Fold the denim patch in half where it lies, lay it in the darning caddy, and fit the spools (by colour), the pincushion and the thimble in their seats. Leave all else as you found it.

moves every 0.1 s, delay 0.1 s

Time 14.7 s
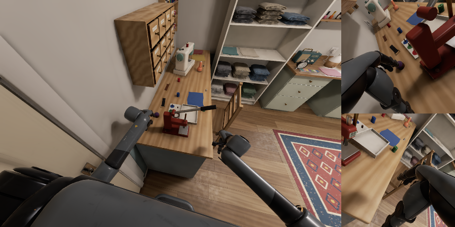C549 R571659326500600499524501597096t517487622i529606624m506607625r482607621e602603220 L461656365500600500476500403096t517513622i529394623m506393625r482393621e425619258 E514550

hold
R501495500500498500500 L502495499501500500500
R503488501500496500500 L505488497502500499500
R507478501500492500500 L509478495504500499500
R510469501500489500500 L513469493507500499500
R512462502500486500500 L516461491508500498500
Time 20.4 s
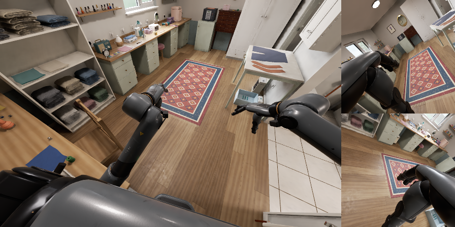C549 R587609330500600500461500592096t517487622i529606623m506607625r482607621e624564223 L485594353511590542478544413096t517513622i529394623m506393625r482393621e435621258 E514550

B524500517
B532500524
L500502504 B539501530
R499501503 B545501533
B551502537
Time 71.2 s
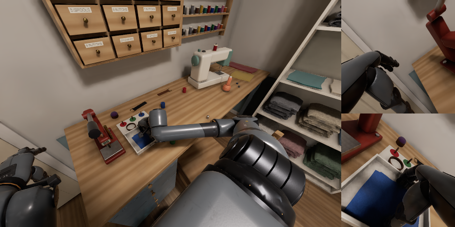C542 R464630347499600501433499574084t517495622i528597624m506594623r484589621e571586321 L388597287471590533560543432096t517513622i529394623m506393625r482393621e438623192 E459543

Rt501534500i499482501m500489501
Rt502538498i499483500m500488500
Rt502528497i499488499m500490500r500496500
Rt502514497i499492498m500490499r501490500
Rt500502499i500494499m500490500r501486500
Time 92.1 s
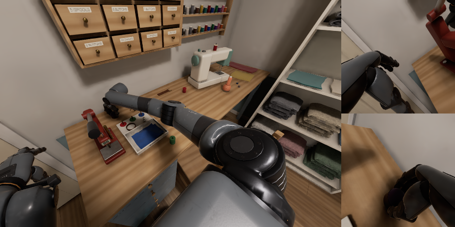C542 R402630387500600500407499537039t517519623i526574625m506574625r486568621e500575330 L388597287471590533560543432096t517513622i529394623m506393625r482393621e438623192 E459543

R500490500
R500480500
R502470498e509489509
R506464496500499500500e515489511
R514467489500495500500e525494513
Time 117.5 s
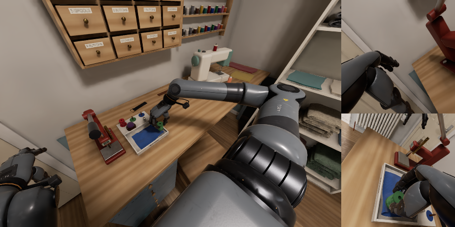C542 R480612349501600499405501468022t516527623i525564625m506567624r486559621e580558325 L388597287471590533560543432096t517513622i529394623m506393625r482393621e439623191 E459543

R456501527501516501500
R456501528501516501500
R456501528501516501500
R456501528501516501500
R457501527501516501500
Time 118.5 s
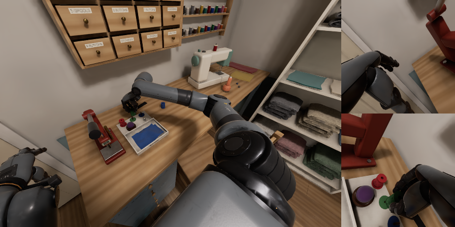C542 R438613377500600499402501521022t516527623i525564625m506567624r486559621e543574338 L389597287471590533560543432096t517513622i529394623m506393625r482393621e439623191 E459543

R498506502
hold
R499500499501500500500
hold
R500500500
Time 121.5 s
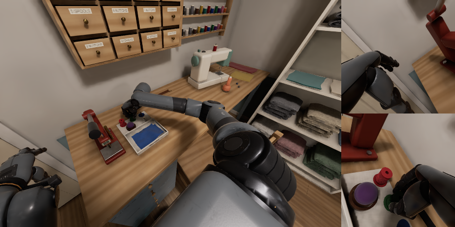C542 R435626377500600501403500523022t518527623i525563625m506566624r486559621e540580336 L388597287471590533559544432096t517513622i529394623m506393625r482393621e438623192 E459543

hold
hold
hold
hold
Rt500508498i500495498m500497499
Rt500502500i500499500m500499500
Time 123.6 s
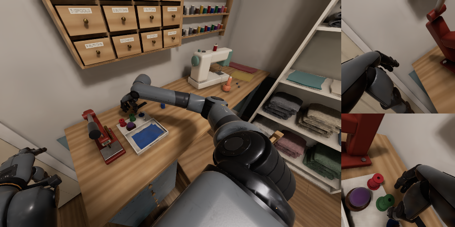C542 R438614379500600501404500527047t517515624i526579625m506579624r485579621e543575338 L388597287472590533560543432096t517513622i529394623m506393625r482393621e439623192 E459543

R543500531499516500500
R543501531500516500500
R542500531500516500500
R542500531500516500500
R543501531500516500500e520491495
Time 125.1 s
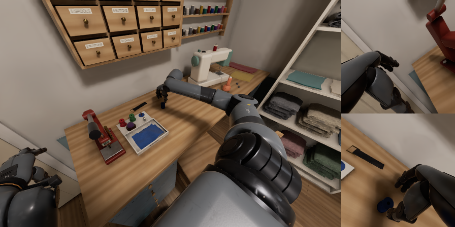C542 R483617412499600500436499577050t517514624i527580625m506580624r484580621e566569332 L388597287471590533560543432096t517513622i529394623m506393625r482393621e439623191 E459543

R500515499i500495500m500495500r500495500
R500519498i500495500m500495500
R501520499t500504499i500498499m500499500
R500518499t500508499i500496499m500499500
R500514498t499500500i500499500
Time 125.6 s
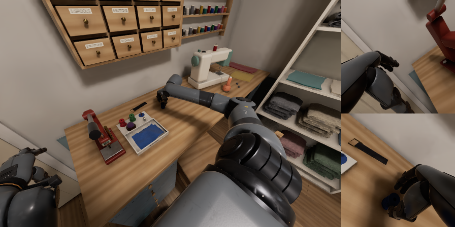C542 R483626411500600500436500577037t517522623i526574624m506575624r485575621e565573331 L388597287471590533560543432096t517513622i529394623m506393625r482393621e439623191 E459543

R500508499t500497500
hold
Rt500498500i500501500
Rt500502500i500497500m500498500r500496500
Rt500504500i500495500m500495500r501494500
Rr501494500
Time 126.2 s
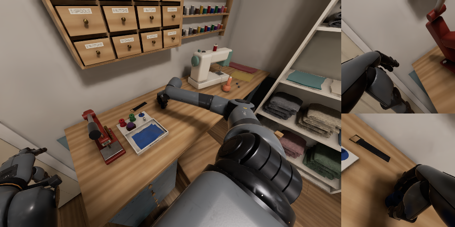C542 R483628411500600500436500577038t517519623i526574625m506574624r485574621e565574331 L388597287471590533560543432096t517513622i529394623m506393625r482393621e439623191 E459543

Rt500504500i500495500m500495500r501494500
Ri500495500m500495500r501494499
Rt500503500i500495500r501494499
Rt500503500i499495500m500495500r501494500
Rt500501500i500499500m500501500r500497500
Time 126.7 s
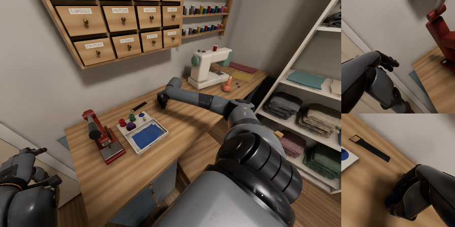C542 R483628411500600500436500577026t517524623i525566625m506567624r486564621e565574331 L388597287471590533560543432096t517513622i529394623m506393625r482393621e439623191 E459543

Rt500505499i500497499m500499499
Rt501511498i500495498m500498499
Rt501513497i500494498m500496499
hold
Rt501512497i499492498m500494498r500498500
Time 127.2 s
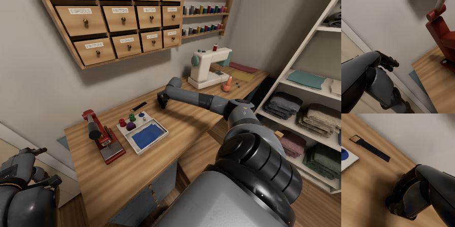C542 R483628411500600500436500577023t517526623i525564624m506567624r486561621e565574331 L388597287471590533560543432096t517513622i529394623m506393625r482393621e439623191 E459543

hold
hold
R500490500
R500479499
R498469498
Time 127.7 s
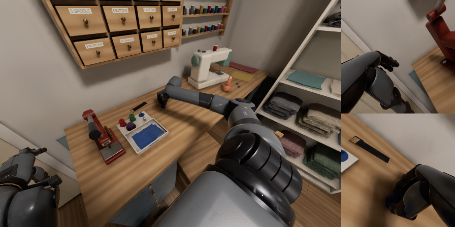C542 R483625411500600500436500577022t516526623i525564625m506566624r486559621e565574331 L388597287471590533560543432096t517513622i529394623m506393625r482393621e439623191 E459543

R493465496500501500500
R483472489500506500500
R473483483500512500500
R463493477499515500500
R459498475499516500500e473511508
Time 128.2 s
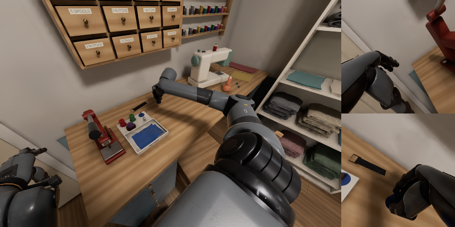C542 R472612404500600500448500586022t516526623i525564625m506566624r486559621e561572334 L388597287471590533560543432096t517513622i529394623m506393625r482393621e439623191 E459543

R457500473500516500500
R458501474500516500500
R461502475500515500500
R467504479500513500500
R478508486500509500500
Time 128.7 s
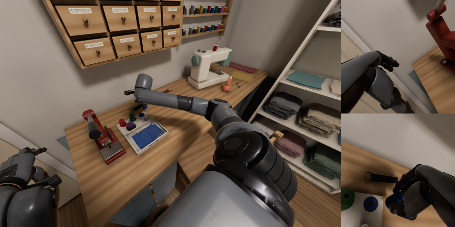C542 R453612392500600500473500596022t516526623i525564625m506566624r486559621e546577336 L388597287471590533560543432096t517513622i529394623m506393625r482393621e439623192 E459543

R488511493
R496508497
hold
hold
hold
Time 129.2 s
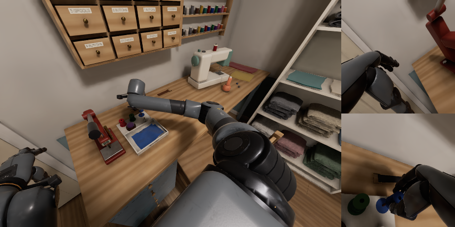C542 R448616389500600500478500598022t516526623i525564625m506566624r486559621e539580336 L388597287471590533560543432096t517513622i529394623m506393625r482393621e438623191 E459543

R499501499
R498502499
R497503499
R498504500
R499505500
R500506500
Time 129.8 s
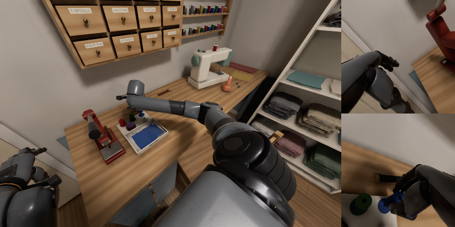C542 R447617389500600500478500598022t516526623i525564625m506566624r486559621e539581336 L388597287471590533560543432096t517513622i529394623m506393625r482393621e439623191 E459543

R500506499t503512497
R500506499
R500506500
R500506500
R500505500
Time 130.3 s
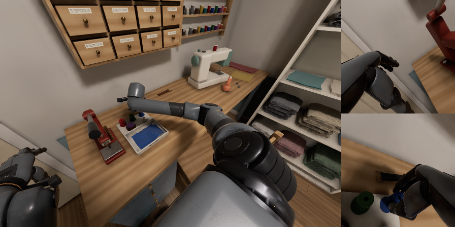C542 R447620389500600500478500598022t518526623i525564625m506566624r486559621e539582335 L388597287471590533560543432096t517513622i529394623m506393625r482393621e439623192 E459543

R500505500
R500506500
R500506500
R500505500t500512497
R500505500e500498501
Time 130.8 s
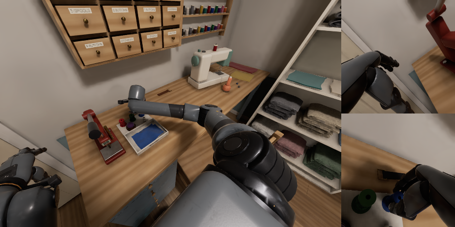C542 R447624389500600500478500598022t518526623i525564625m506566624r486559621e539583335 L388597287471590533560543432096t517513622i529394623m506393625r482393621e439623191 E459543

R500506500
R500505500
R500505499
R500500500
hold
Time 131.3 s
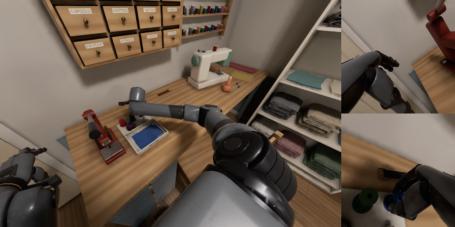C542 R447626389500600500478500598022t517526623i525564625m506566624r486559621e539584335 L388597287471590533560543432096t517513622i529394623m506393625r482393621e439623192 E459543

R500500500
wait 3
Rt501507499i500496499m500497499
Rt500501500i500499500m500499500
Rt500499500i500501500m500501500r500501500
Rt500499500i500502500m500502500r500502500
Rt500498500i500502500m500502500r500503500
Rt500498500i500503500m500503500r500503500
Rt500495500i501507500m500505500r499509500
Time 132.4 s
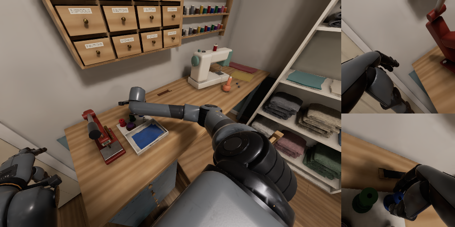C542 R447626389500600500478500598027t516524623i525566625m506568624r486561621e539583335 L388597287471590533560543432096t517513622i529394623m506393625r482393621e439623191 E459543

Rt500497500i501507500r499510500
Rr499509500
hold
R500496500
R500487500r500501500
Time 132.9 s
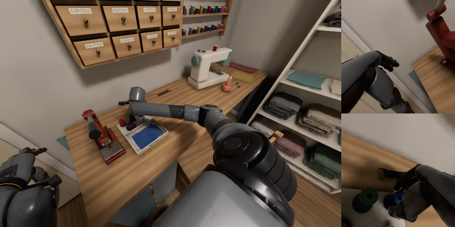C542 R447626389500600500478500598036t516520623i526573625m506573624r485573621e539583335 L388597287471590533560543432096t517513622i529394623m506393625r482393621e439623191 E459543

R502477500t501496500i500504500m500504500r500505500
R506468500t501491500i501509500m500510500r499510500
R516467500500499499500t500486500i501514500m500515500r499514500
R531474501500496499500t500487500i501512500m500513500r499512500
R544484502500493500500
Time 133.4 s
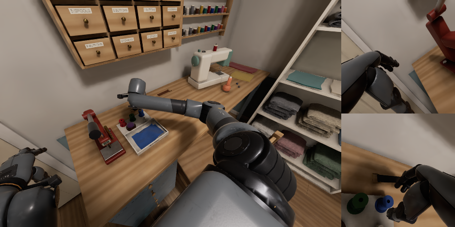C542 R450613389500600500477500597054t517512624i527582625m506583625r484583621e542579336 L388597287472590533560543432096t517513622i529394623m506393625r482393621e439623191 E459543

R549488502500493500500e552482492
R551490502500493500500i500501500
R550490502499493500500
R549490502499493500500
R549490502500493500500
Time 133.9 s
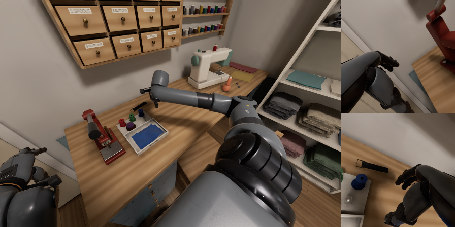C542 R478606390500600500463500593070t517503623i527589625m506590625r484590621e573566329 L388597287472590533560543432096t517513622i529394623m506393625r482393621e439623191 E459543

R548491502500494500500
R542491502500495499500
R533493501500495499500
R523496501
R514497501499498499500
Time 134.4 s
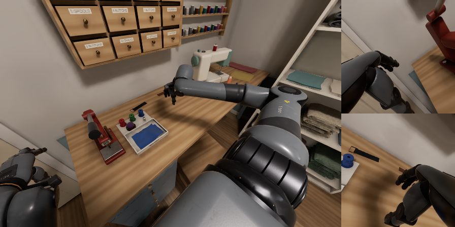C542 R499601391500600501454499589070t517503623i527589625m506590625r484590621e587554319 L388597287472590533559543432096t517513622i529394623m506393625r482393621e438623191 E459543

Re502496498
R502499500500500500500
hold
R500500500
hold
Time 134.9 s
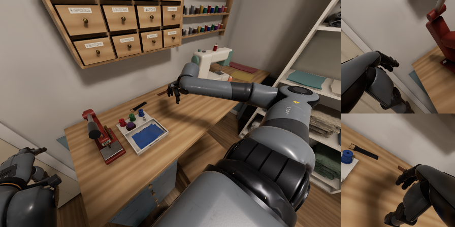C542 R503600391500600500452500588070t517503623i527589625m506590625r484590621e589552317 L388597287472590533560543432096t517513622i529394623m506393625r482393621e438623192 E459543

hold
hold
hold
hold
hold
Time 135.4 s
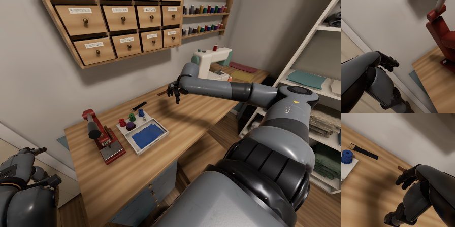C542 R503600391500600500453500588070t517503623i527589625m506590625r484590621e589552317 L388597287471590533560543432096t517513622i529394623m506393625r482393621e438623192 E459543

hold
hold
hold
hold
hold
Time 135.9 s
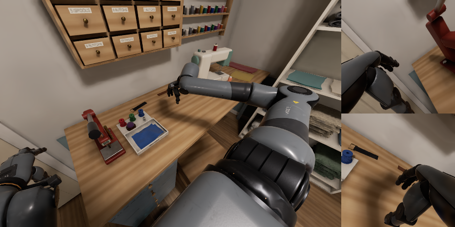C542 R503600391500600500453500588070t517503623i527589625m506590625r484590621e589552317 L388597287471590533560543432096t517513622i529394623m506393625r482393621e438623192 E459543

done
